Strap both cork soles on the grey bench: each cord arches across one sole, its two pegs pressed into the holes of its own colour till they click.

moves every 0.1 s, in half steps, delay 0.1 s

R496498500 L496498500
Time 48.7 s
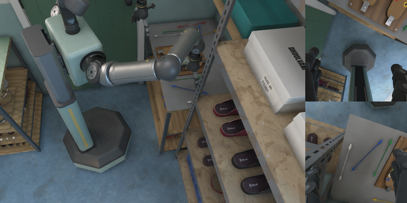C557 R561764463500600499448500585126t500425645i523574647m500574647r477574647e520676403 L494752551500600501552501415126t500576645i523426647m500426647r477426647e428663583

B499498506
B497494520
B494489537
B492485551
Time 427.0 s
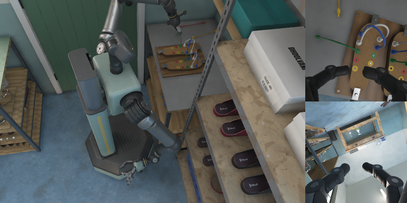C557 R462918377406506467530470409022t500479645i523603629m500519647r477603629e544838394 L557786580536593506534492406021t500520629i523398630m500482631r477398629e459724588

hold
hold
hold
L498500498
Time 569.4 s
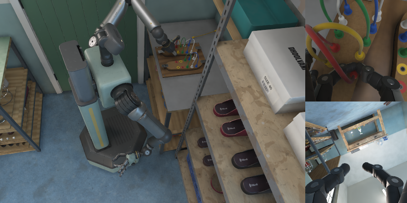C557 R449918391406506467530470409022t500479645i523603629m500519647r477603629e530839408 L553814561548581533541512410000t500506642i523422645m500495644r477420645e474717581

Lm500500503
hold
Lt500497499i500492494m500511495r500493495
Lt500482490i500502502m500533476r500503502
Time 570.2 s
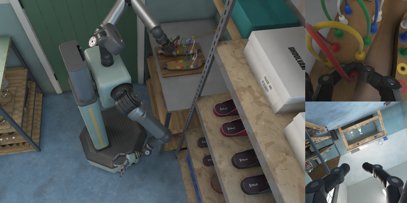C557 R449918391406506467530470409022t500479645i523603629m500519647r477603629e530839407 L553814561548582533541512410000t500508642i523401632m500494645r477405636e473717581

L486488497m500484501r500492493
Lt500512502m500486501r500496496
Lt500506501m500494500r500496496
Lt500502500m500499500
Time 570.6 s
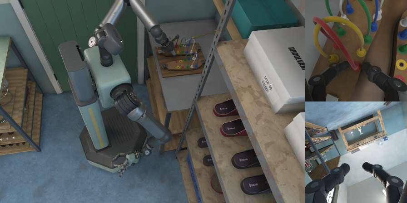C557 R449918391406506467530470409022t500479645i523603629m500519647r477603629e530839407 L551813561547582533541512410026t500521645i523397629m500478647r477401632e472717581

Lm500502500r500496496
hold
L498498500t500499500m500501500r500496497
L498492502t500497500m500504500
L496484504t500496499m500506498r500497497
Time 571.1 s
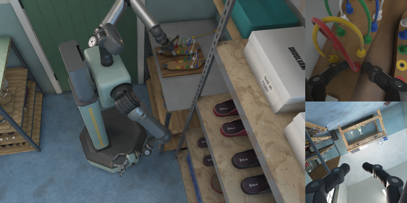C557 R449918391406506467530470409022t500479645i523603629m500519647r477603629e530839408 L552813561547582533541513410024t500521645i523397629m500480646r477400632e472717581

Lt500484494i500503502m500525489r500501501
Lt500499500i500500499m500501500r500499499
L498498500t500498501i500499499m500499502
Lt500491497i500500501m500511496r500501500
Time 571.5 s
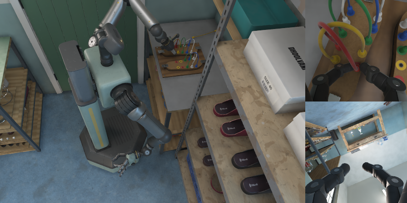C557 R449918391406506467530470409022t500479645i523603629m500519647r477603629e530839408 L551811561547582533541512410009t500516643i523399630m500489644r477398630e471716582

Lt500474487i500503503m500536477r500503502
Lt500467479i500506505m500545464r500505504
Lt500468480i500509507m500543466r500505504
Lt500469479i500507505m500538467r500504503
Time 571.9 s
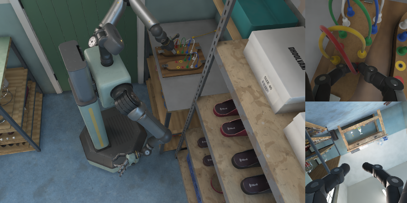C557 R449918391406506467530470409022t500479645i523603629m500519647r477603629e530839408 L552810561547582533541512410000t500509641i523404635m500498640r477406636e471716582

Lt500468477i500504503m500540464r500503502
Lt500505504i500488490m500491507r500489491
Lt500503504m500494507
Lt500507504m500495506
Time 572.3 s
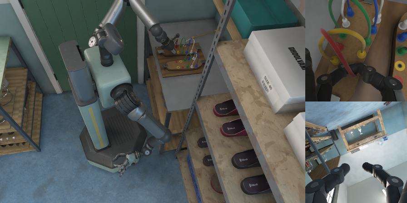C557 R449918391406506467530470409022t500479645i523603629m500519647r477603629e530839408 L552810561547582533541512410000t500510643i523408638m500497642r477406637e471716581

Lt500505501m500499503
Lt500491496i500495496m500514493r500499499
L498496500t500473485i500499499m500536474r500503502
L498492500t500472484i500501501m500537472r500504503
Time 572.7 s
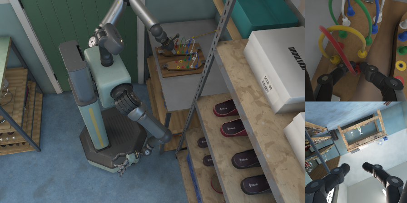C557 R449918391406506467530470409022t500479645i523603629m500519647r477603629e530839408 L552811561547582533541512410004t500514645i523402633m500493647r477398630e471716582

Lt500493497i500501501m500510495r500500501
Lt500507502i500497497m500490503r500497497
L498498500t500510502i500495496m500487503
Lt500513501m500485502
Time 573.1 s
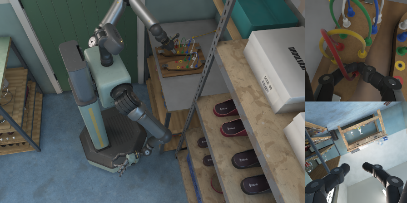C557 R449918391406506467530470409022t500479645i523603629m500519647r477603629e530839408 L551810561547582533541512410000t500511644i523402633m500495645r477399631e471716582

Lt500512501m500487501
Li500496497r500498498
hold
Lr500498498
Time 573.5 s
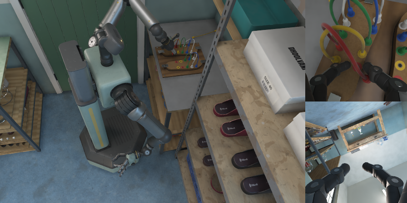C557 R449918391406506467530470409022t500479645i523603629m500519647r477603629e530839408 L551810561547582533541512410025t500523645i523399631m500480647r477402633e471716582

Lr500495495
hold
hold
L498498498t500504500m500496500
L500496496t500503500m500497500
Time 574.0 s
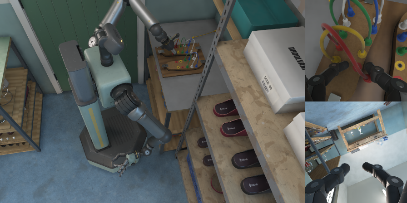C557 R449918391406506467530470409022t500479645i523603629m500519647r477603629e530839408 L552810561547582533541512410029t500525645i523397629m500479647r477402633e471716581

L500496494t500506500m500494500
L500496494t500503500m500498500
L500496494t500505500m500495500
L500496494t500503500m500498500
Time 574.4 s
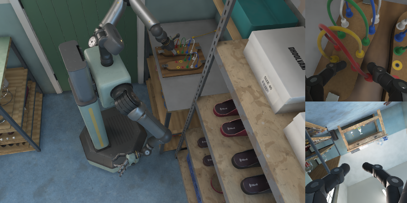C557 R449918391406506467530470409022t500479645i523603629m500519647r477603629e530839408 L552809560547582533541512410038t500530645i523397629m500474647r477402633e471715580

L500496494t500505500m500495500
L502496494t500502500m500498500
L502496494t500505500m500495500
L500496494t500502500m500498500
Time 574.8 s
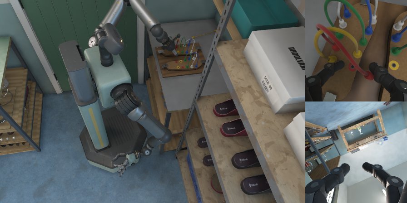C557 R449918391406506467530470409022t500479645i523603629m500519647r477603629e530839408 L553809558547582533541512410045t500533645i523397629m500470647r477402633e472715579

L500496496t500505500m500495500
L500496496t500502500m500498500
L500496494t500505500m500495500
L500496494t500507500m500494500
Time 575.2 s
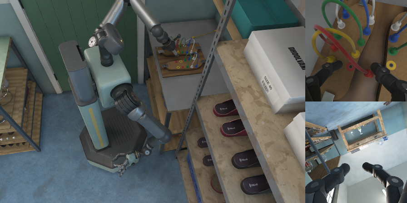C557 R449918391406506467530470409022t500479645i523603629m500519647r477603629e530839408 L553808557547582533541513410052t500537645i523397629m500467647r477402633e473715578

Lt500505500
Lt500503500
Lt500500499
Lt500499500m500499500
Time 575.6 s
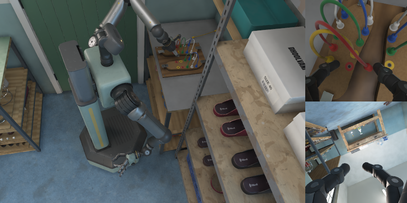C557 R449918391406506467530470409022t500479645i523603629m500519647r477603629e530839408 L554808557547582533541513410062t500541645i523397629m500462647r477402633e473715578

hold
hold
hold
hold
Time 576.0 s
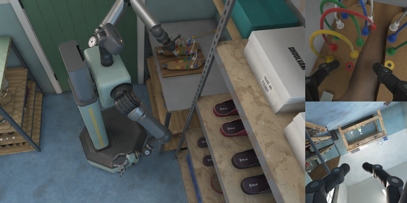C557 R449918391406506467530470409022t500479645i523603629m500519647r477603629e530839408 L554808557547582533541513410061t500540645i523397629m500461647r477402633e473715578

hold
hold
hold
hold
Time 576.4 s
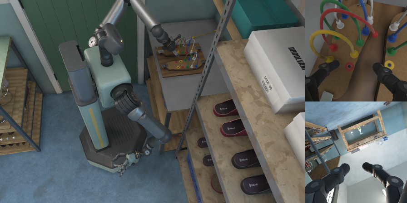C557 R449918391406506467530470409022t500479645i523603629m500519647r477603629e530839408 L554808557547582533541513410061t500540645i523397629m500461647r477402633e473715578

hold
hold
hold
L496474498496498498500t500497500m500503500
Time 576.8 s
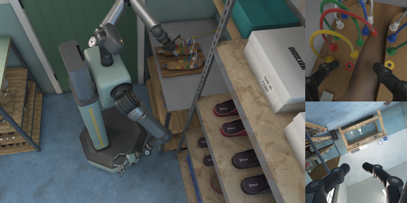C557 R449918391406506467530470409022t500479645i523603629m500519647r477603629e530839408 L554808557547582533541513410061t500540645i523397629m500461647r477402633e473715578

L496448496490492498500t500494500m500506500e472480501
L504428492482476497500t500491500m500510500
L516420489478460497500t500489500m500511500
L529430485476446497500m500508500
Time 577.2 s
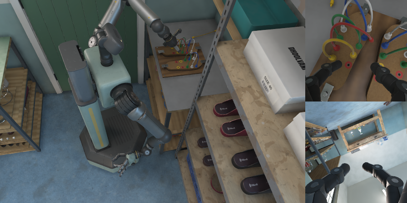C557 R449918391406506467530470409022t500479645i523603629m500519647r477603629e530839408 L555794555544585531556501417046t500533645i523397629m500470647r477402633e469710576

L537444484474438495500t500488497i500502502m500517495r500497497e531482439
L539464482478436493500t500499500i500500499m500501500r500495496e537480422
L539476480482432491500t500498500i500500499m500502500e542484410
L539492478486430491500t500494499i500501500m500508499r500496496e554502410
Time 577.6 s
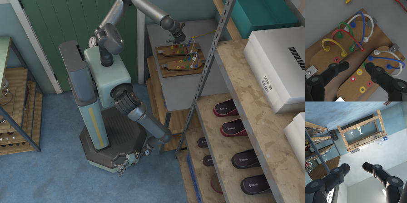C557 R449918391406506467530470409022t500479645i523603629m500519647r477603629e530839408 L564785552532588535588486455032t500527644i523399630m500477646r477401632e476706560

L539508478488432491500t500479493i500503503m500530487r500500499e558516412
L535528479486434495500t500499501i500499500m500499501r500498498e563530423
L529544481484440497500i500499500r500498498e559538434
L523554485486452499500i500498498r500495495
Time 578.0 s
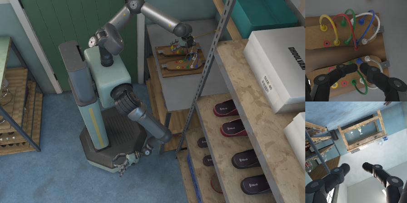C557 R449918391406506467530470409022t500479645i523603629m500519647r477603629e530839408 L571791547517591537598481504016t500519644i523398630m500486644r477402633e489712543

L519554485490468502500r500497498
L513544487494484502500t500502500
L509528488i500498498r500496496
L502514494500500498500i500498498r500497497
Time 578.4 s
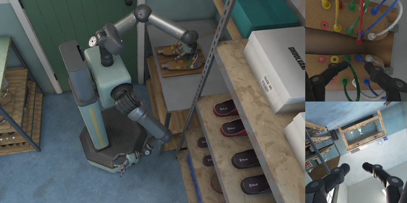C557 R449918391406506467530470409022t500479645i523603629m500519647r477603629e530839407 L575800544510593535596482519029t500525645i523401632m500478647r477400631e496719539

hold
hold
hold
L500492504494506508500i500497498
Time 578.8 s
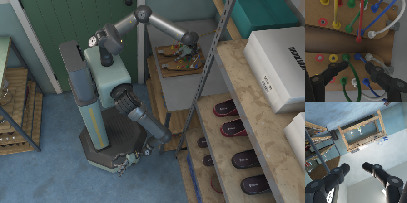C557 R449918391406506467530470409022t500479645i523603629m500519647r477603629e530839408 L575801543511593535596481520030t500525645i523402633m500478647r477398629e496719539

L502484508487512515500
L503490512485516519500i500496496
L505500512483518517500i500497497
L504508508485514513500
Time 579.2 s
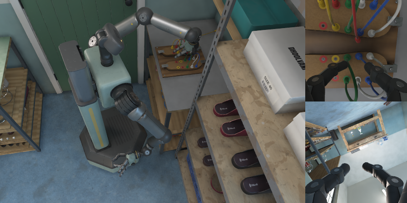C557 R449918391406506467530470409022t500479645i523603629m500519647r477603629e530839408 L576799545502597525599495510029t500524645i523399630m500477647r477398629e499723537

L502512506490510510500
L498510504
hold
hold
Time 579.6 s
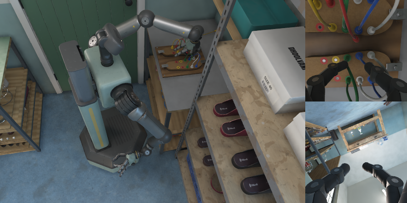C557 R449918391406506467530470409022t500479645i523603629m500519647r477603629e530839408 L577801546499598520600500506029t500525645i523398629m500477647r477398629e500725536

Lt500500501m500499500
L496502504502498500500
L493506516508492494500
L489508528515486489500
L487506531515484485500
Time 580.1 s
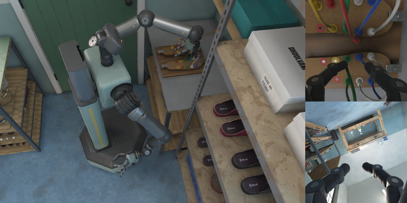C557 R449918391406506467530471409022t500479645i523603629m500519647r477603629e530839408 L577802548501597524599497510030t500524645i523398629m500477647r477398629e499724540

L489502528513486485500
L489502526513486487500
L491502522513488489500
L493500514508492492500
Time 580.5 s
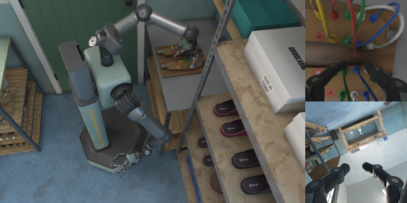C557 R449918391406506467530470409022t500479645i523603629m500519647r477603629e530839408 L575803553508594533597486519030t500525646i523398629m500477647r477398629e497721545

hold
hold
hold
L500510504
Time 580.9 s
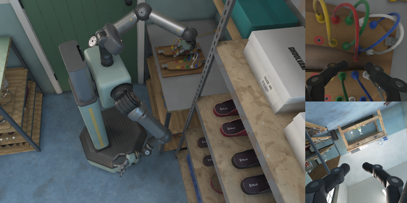C557 R449918391406506467530470409022t500479645i523603629m500519647r477603629e530839407 L574803555509593536596482521030t500525646i523398629m500477647r477398629e496721546

L500520508498502500500t500498500m500502500
L499524512t500495499i500500501m500505499
L499522512t500497500i500499500m500502500
L500516508t500497499m500502499
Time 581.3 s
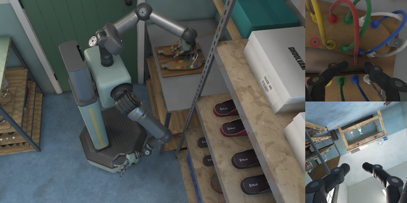C557 R449918391406506467530470409022t500479645i523603629m500519647r477603629e530839408 L575808557510593535596482521025t500522645i523397629m500479646r477398629e497723548

L500510504t500491497i500502502m500511496r500503502
L498504502t500499500i500500499m500501500r500499500
Lt500496499i500501501m500505499r500500501
Lt500503501i500500499m500496502r500498499
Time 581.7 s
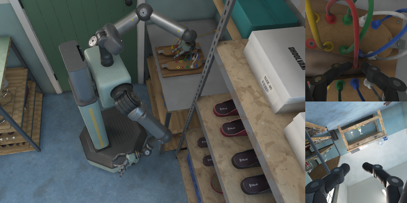C557 R449918391406506467530470409022t500479645i523603629m500519647r477603629e530839407 L575809557510593536596482521017t500518644i523399631m500484645r477398629e497723549

Lt500500501i500498498m500499502
Lt500497501m500502502
hold
Lt500495500m500506500
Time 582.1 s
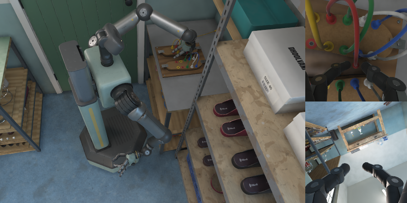C557 R449918391406506467530470409022t500479645i523603629m500519647r477603629e530839407 L575809557510593535596482521015t500517645i523400632m500484647r477398629e497723549

Lt500495500m500507499
Lt500495500m500507500
Lt500495498m500509496
Lt500485492i500501500m500524487r500503502
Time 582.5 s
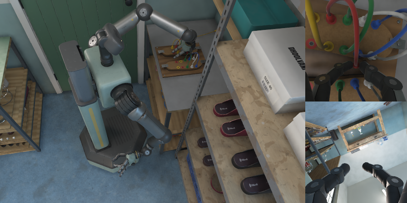C557 R449918391406506467530470409022t500479645i523603629m500519647r477603629e530839407 L575809557510593535596482521009t500514646i523400632m500488648r477398629e497723549

Lt500476486i500503503m500536476r500506505
Lt500473484i500506505m500538473r500507505
Li500506504m500538474r500506505
Li500506504r500506505
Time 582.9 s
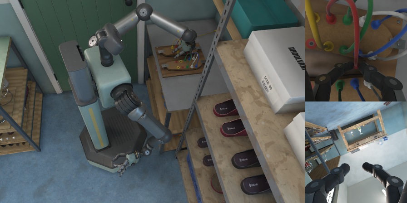C557 R449918391406506467530470409022t500479645i523603629m500519647r477603629e530839407 L575809557510593535596482521005t500512644i523406636m500489646r477404635e497723549

Lr500507504
Lt500475486i500506504m500539474r500507505
Li500507504r500506504
L496494500r500507504
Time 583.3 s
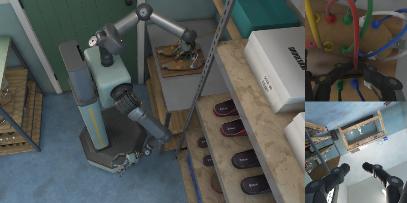C557 R449918391406506467530470409022t500479645i523603629m500519647r477603629e530839408 L575809557510593535596482521005t500512644i523411640m500489646r477411639e497723549

L494476498500504500500r500505503
L492454496502514500500i500504502
L482434497504534502500i500504502r500503501
L470426501508552504500
